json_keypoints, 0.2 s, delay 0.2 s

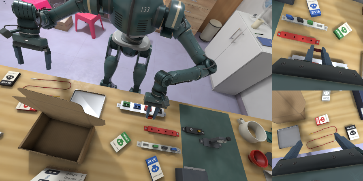R 458 -358 181, 50 4 -87, 7 -100 0, 110. L 525 225 88, 52 3 -85, 6 -100 0, 25. Base. Camera 776 89 676, -54 5 -84, -19 97 18
{"right": {"points": [398.8, -362.6, 285.1, 453.9, -293.4, 181.1, 462.6, -423.2, 180.8]}, "left": {"points": [462.0, 220.4, 190.4, 526.0, 202.1, 88.0, 523.3, 247.1, 88.2]}, "base": [0.0, 0.0, 0.000]}

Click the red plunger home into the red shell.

{"right": {"points": [398.7, -362.3, 285.3, 453.9, -293.2, 181.3, 462.6, -422.9, 181.0]}, "left": {"points": [418.1, 215.4, 177.9, 480.6, 209.4, 75.1, 479.3, 229.8, 75.2]}, "base": [0.0, -0.1, 0.000]}
